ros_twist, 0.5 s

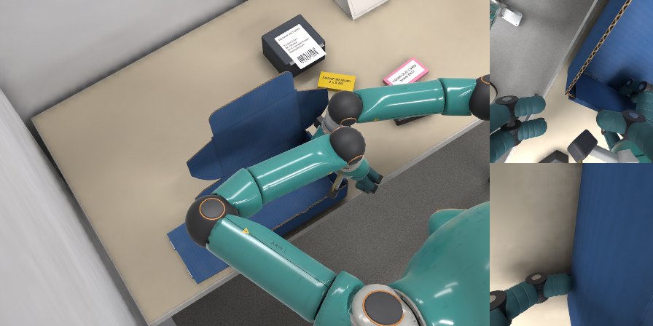R 517 35 806, 15 19 -97, -15 97 16, 7, tips 0 -8 126, 12 19 132, -12 15 131. L 406 30 892, 15 -18 -97, 88 47 6, 45, tips 0 31 129, 12 -31 130, -12 -30 130. Base. Camera -159 493 2315, 44 -18 -88, -52 -85 -9

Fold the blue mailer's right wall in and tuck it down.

right_twist: {linear: {x: 0.000, y: 0.000, z: 0.000}, angular: {x: 0.00, y: 0.00, z: 0.00}}
right_gripper: {position: 0.000}
right_thumb: {thumb_x: 0.000, thumb_y: 0.000, thumb_z: 0.000}
right_index: {index_x: 0.000, index_y: 0.000, index_z: 0.000}
right_middle: {middle_x: 0.000, middle_y: 0.000, middle_z: 0.000}
left_twist: {linear: {x: -0.004, y: -0.017, z: -0.009}, angular: {x: 0.00, y: 0.00, z: 0.14}}
left_gripper: {position: 0.045}
left_thumb: {thumb_x: 0.000, thumb_y: 0.000, thumb_z: 0.000}
left_index: {index_x: 0.000, index_y: 0.000, index_z: 0.000}
left_middle: {middle_x: 0.000, middle_y: 0.000, middle_z: 0.000}
cmd_vel: {linear: {x: 0.000, y: 0.000}, angular: {z: 0.000}}
